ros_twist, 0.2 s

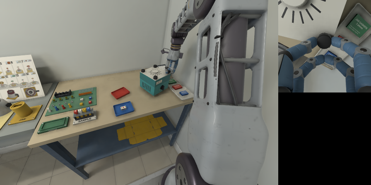R 866 -263 170, 0 0 -100, 60 -80 0, 22, tips 19 -19 146, 18 19 146, -18 5 142, -18 -6 142. Base. Head -19 39. Camera 321 162 503, 74 -26 -63, -33 -94 0

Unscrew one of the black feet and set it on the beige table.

twist: {linear: {x: 0.034, y: -0.019, z: -0.003}, angular: {x: 0.00, y: 0.00, z: 2.18}}
gripper: {position: 0.007}
thumb: {thumb_x: 0.000, thumb_y: 0.000, thumb_z: 0.000}
index: {index_x: 0.000, index_y: 0.000, index_z: 0.000}
middle: {middle_x: 0.000, middle_y: 0.000, middle_z: 0.000}
ring: {ring_x: 0.000, ring_y: 0.000, ring_z: 0.000}
cmd_vel: {linear: {x: 0.000, y: 0.000}, angular: {z: 0.00}}
head: {pan: 0.00, tilt: 0.00}
